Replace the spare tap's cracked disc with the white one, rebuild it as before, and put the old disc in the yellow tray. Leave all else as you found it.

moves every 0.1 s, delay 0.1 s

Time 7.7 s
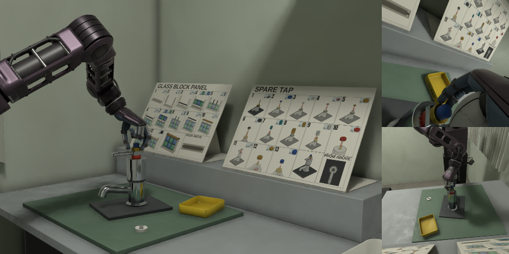C507 R461551572500600500600500499027t513520604i520558606m505559605r492533555l482532549e443479508

R499501499t500504500i500499500m500500499
Rt500501500i500498500m500499500
Rt500508498i499495499m500496499r500501499l500500499
Rt501515495i499490497m499491497r500500498l500500498
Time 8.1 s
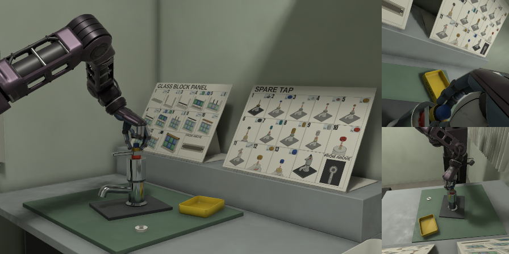C507 R461551571501600500600499497022t513523605i520556606m506557605r492533555l482533550e441479510

R499500500500489501500t502519493i498488496m499489496r500500497l501500498
R499500499499468501500l501500498
R498500499500452500500t502519493i498488496m500490496r500500498l501500498e527513457
R498499499500446500500t501517495i499489497m500491497r500500498l500500498e531523451
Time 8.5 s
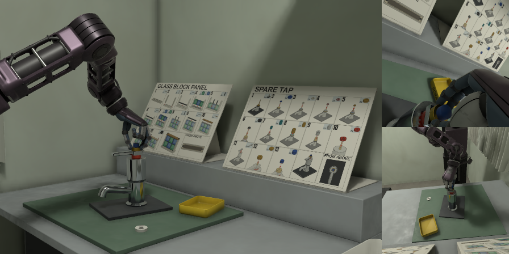C507 R461551571500600499597500526018t514524604i520555605m505555605r492533552l483533548e444479505

R499499499500445501500t501519494i498488496m500490496r500500498l500500498
R498500500500445500500r500500498l500500498
R498499500501447500500r500500498
R499499500501451500500t500519493l500501498
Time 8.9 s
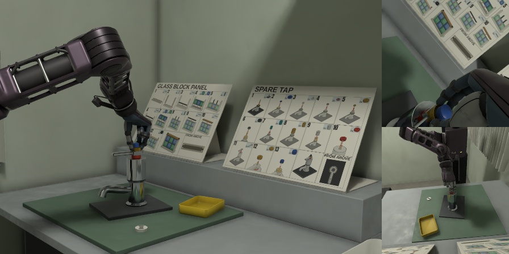C507 R461551571500600499550501587018t513524604i520555605m505555605r492533550l482533545e454488488

R499499500501453501500e513536488
R499499500500453501500r499501499e513546498
R499500500500453500500t501516495i499491497m500492497
R499499500501468500500t500506498i500496499m500497499r500500499
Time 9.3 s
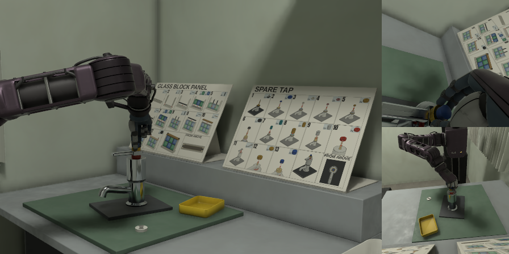C507 R461551571499600499485501599018t513524604i520555605m504555605r492534548l482534544e460502483

R498498500501489500500t500499500i500501500m500501500r501499501
R498499500500515499500t500497500i500503500m500503500
R499499500500536499500t500496500i499505500m500505500e497477489
R499499500500546499500
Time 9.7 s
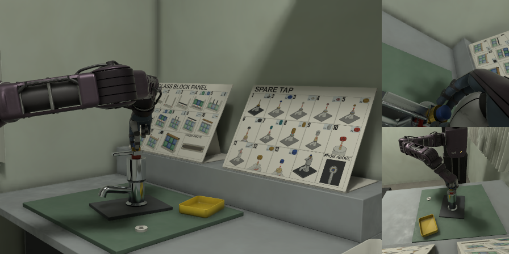C507 R461551571500600499482501598024t513521604i520557605m504557605r493533549l482534544e460506484

R498499500500547500500i500503500m500502500l500500501
R497499501500549500500t500498500m500501500r499500503l500498502
R498499501500552500500l500499504
R499499501500554500500m501501500e489483529
